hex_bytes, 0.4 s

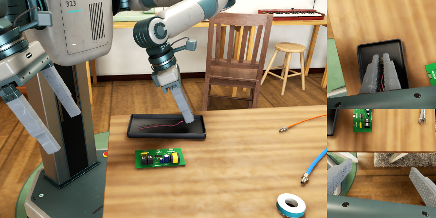R -200 309 513, 41 91 -1, -2 0 -100, 128. L 75 408 738, 41 91 -1, -3 0 -100, 9. Camera 451, 0 46 89, 100 -1 0

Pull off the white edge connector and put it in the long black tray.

7FF80080080080080000C7B78008A6800800800FFF
